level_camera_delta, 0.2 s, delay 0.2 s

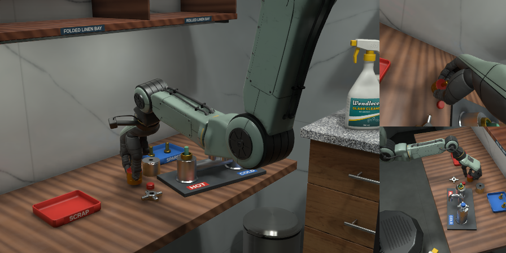R -157 471 1167, 0 100 0, -40 0 92, 30, tips 24 29 149, 30 79 150, 7 78 150, -13 52 67. Camera 517, 0 29 96, 100 1 0

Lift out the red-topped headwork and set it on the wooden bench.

R501510499500500500485t502552476i498474490m500474487r500500499
